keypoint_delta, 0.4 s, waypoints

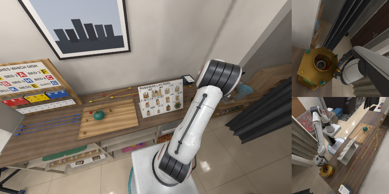R 557 647 570, 0 100 0, 98 0 -18, 14, tips 29 49 177, 31 91 178, 2 77 177, -14 58 88, -31 58 79. Base. Head -15 48. Camera 1597, 0 74 67, 100 0 0

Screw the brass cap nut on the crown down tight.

R500500500512499498488499502t486511499i508483499m512507499r500499500l500500500 B500500500 E500500
